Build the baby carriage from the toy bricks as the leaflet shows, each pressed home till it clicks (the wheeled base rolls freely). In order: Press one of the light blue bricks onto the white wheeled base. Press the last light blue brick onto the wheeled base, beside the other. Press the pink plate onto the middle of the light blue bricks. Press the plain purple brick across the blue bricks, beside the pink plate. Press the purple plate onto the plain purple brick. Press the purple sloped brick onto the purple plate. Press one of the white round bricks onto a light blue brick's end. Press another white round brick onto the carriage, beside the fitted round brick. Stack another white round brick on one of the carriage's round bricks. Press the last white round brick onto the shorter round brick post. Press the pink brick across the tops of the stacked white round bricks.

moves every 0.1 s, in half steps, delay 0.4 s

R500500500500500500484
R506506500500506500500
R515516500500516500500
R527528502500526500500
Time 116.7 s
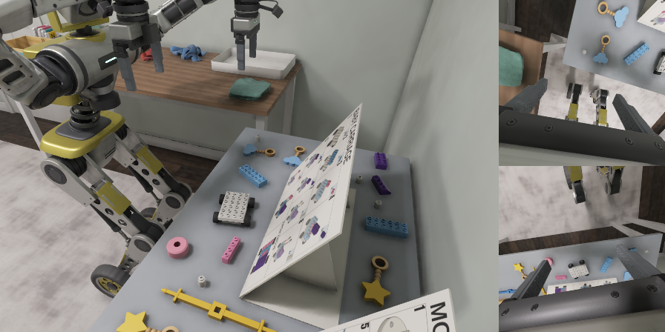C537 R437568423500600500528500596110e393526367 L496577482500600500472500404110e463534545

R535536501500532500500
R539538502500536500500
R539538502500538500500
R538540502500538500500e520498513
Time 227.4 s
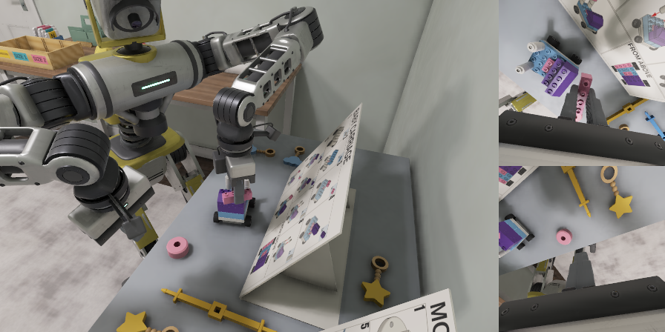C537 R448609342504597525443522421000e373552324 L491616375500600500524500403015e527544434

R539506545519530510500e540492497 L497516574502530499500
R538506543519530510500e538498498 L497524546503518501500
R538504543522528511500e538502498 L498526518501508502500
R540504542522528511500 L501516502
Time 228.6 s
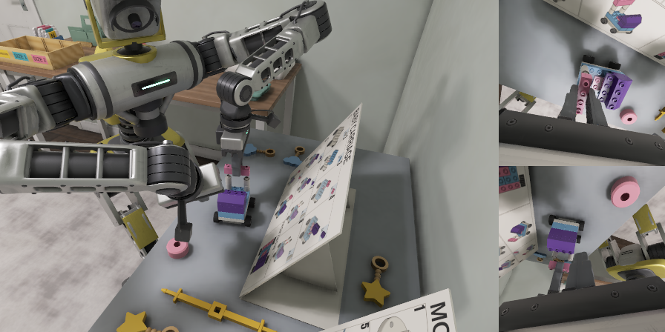C537 R475612371510579561404523485000e400552322 L490619400500600500485500401015e536543452

R534512538520520518500
R524514527514514514500
R512514515507508508500
hold
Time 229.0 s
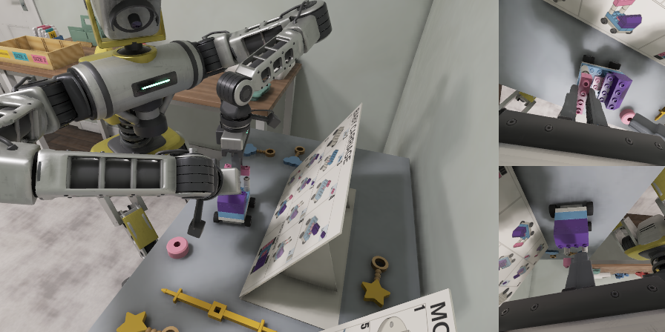C537 R483614381511570571401510506000e409555323 L490619400500600500485500401015e536543452

R500502500
R500502500500500500500
hold
hold
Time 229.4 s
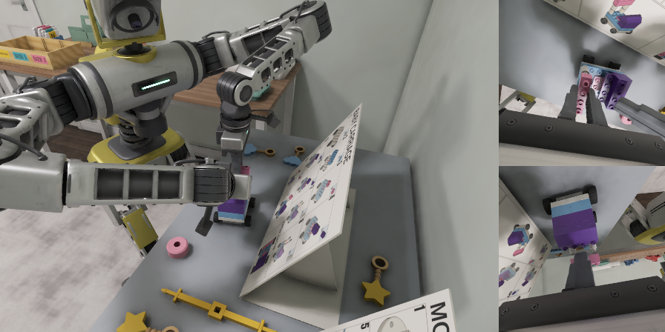C537 R488617386512564576401500516000e415559324 L490619400500600500485500401015e536543452

R500506500 L500508500
R500512500 L500516500501500497500
R500514500 L500518500
R500510500 L500512500
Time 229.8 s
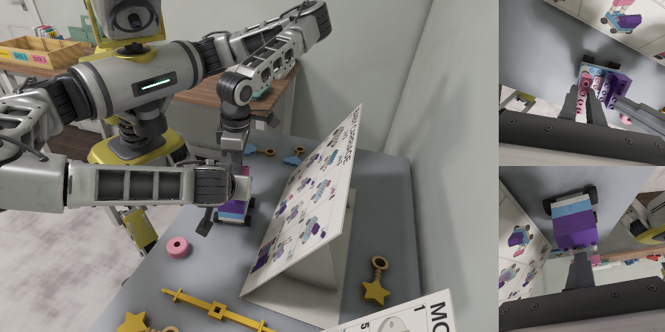C537 R488617386512564576401500516000e415559324 L490619400500600500485500401015e536543452

R500504500
hold
hold
hold
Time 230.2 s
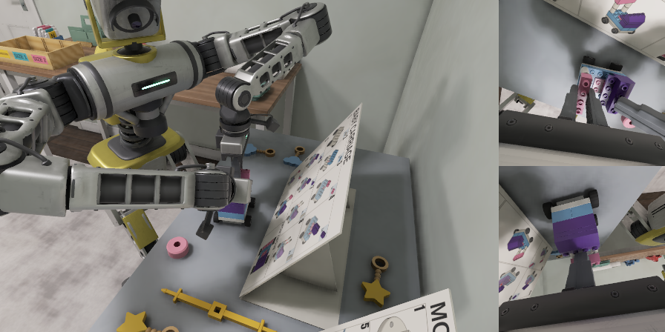C537 R488619386512564576401500516000e416560324 L490622400501600501484501401015e535544451

L500506500499500503500
L500510500
L500512500
L500512500
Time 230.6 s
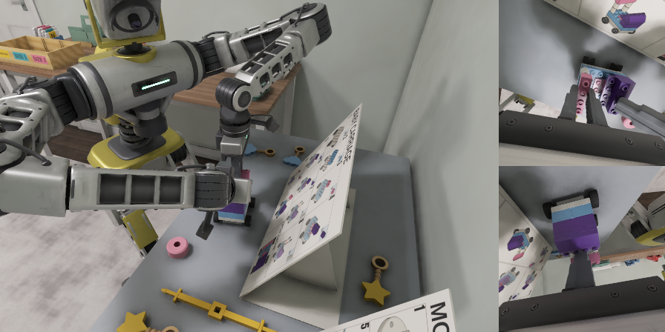C537 R488619386512564576401500516000e416561324 L490622400501600500484501401015e536544451

hold
hold
L500506500
L500502500
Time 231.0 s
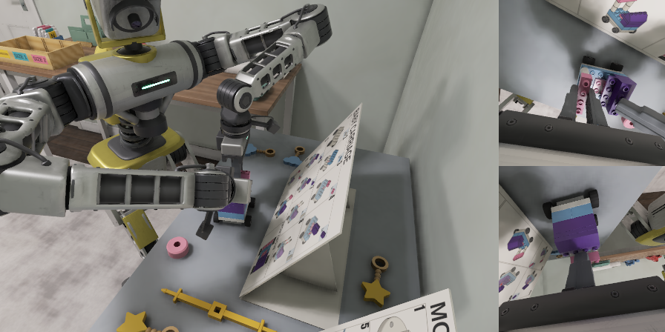C537 R488619386512564576401500516000e416561324 L490623400500600500484500401015e536545451

L500500500
R499500498 L500500500500500500510
R498476494
R492450486 L500496500
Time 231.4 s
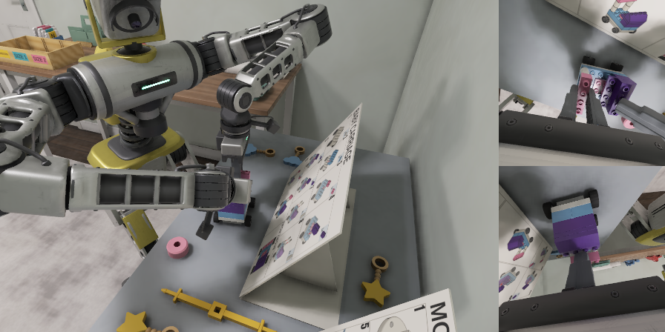C537 R488619386512564576401500516000e416561324 L490623400500600500484500401015e536545451

R480434461 L500478500
R470432435500500500540 L501458504
R463434422500500500540e441474493 L507442517
R463438424500500500540e449476496 L514434535
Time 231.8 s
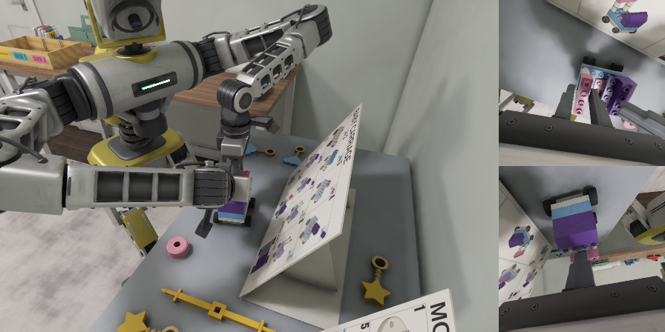C537 R487615385512564576401500516000e415560324 L490623400500600500484500401025e536545451

R469448439500500500540 L520440557
R478464455 L526452571500500500540e506488592
R489482477 L529458574500500500540e505496599
R497494493 L529460573503500501540e501506594
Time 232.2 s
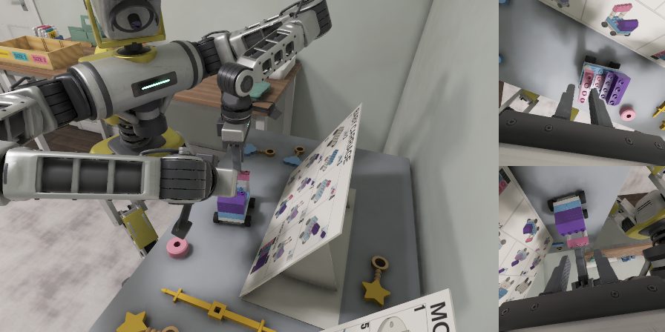C537 R481601371512565575401500516053e405554322 L491613403500600500484500401025e536542455

L521468558
L514478540
L508488520
hold
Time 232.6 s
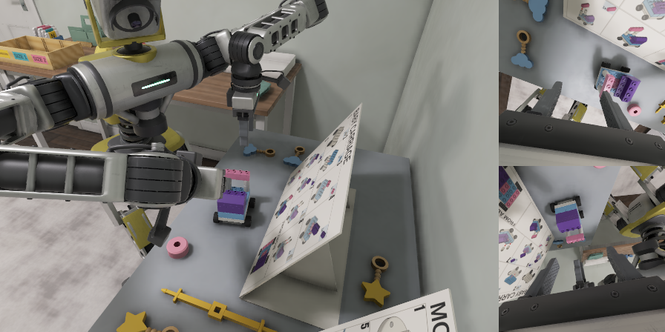C537 R476594363512565575401500516080e398551322 L497602417500600499484499401078e537539475

hold
hold
hold
hold
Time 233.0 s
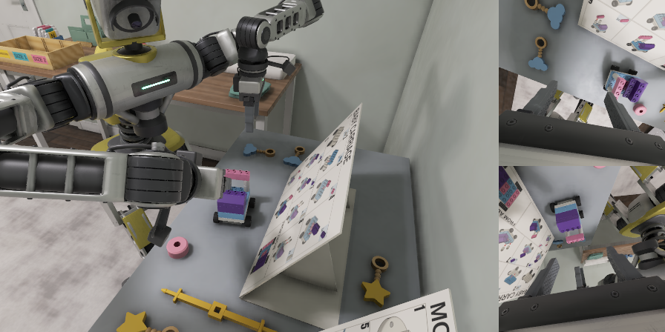C537 R477594363512565575401500516080e398551322 L499598425500600500484500401079e537541487

hold
hold
hold
hold
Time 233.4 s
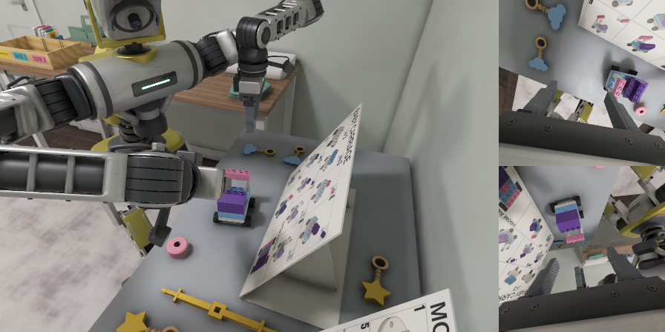C537 R477594363512565575401500516080e398551322 L499598425500600500484500401079e537541487

hold
hold
hold
hold
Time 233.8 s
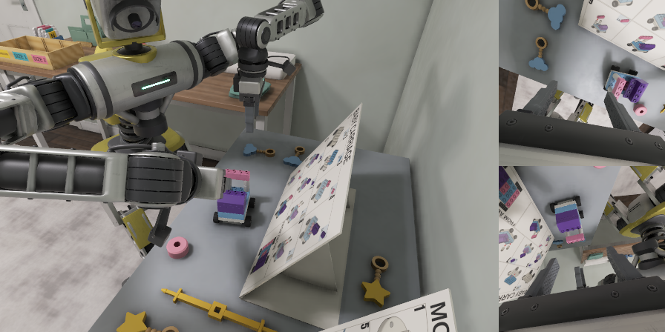C537 R477594363512565575401500516080e398551322 L499598425500600500484500401079e537541487

done
